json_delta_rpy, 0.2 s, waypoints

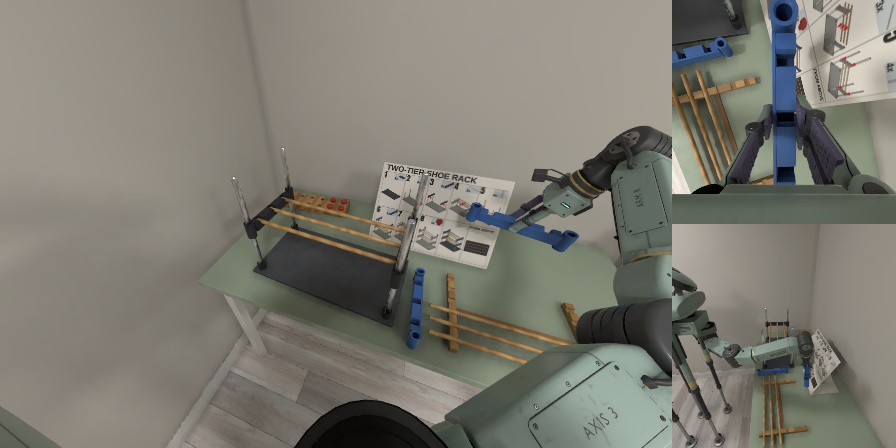R 841 -269 235, 20 33 -92, 96 -27 10, 25. Base. Camera 236 29 619, 72 26 -64, 34 -94 0

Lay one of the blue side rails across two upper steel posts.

{"arm": {"position": {"x": 0.5, "y": 0.0, "z": 57.3}, "rotation": {"roll": 0.3, "pitch": 0.8, "yaw": -5.4}, "grip": 0.00}, "base": {"forward": 0.1, "left": 0.1, "turn_left": 0.0}}
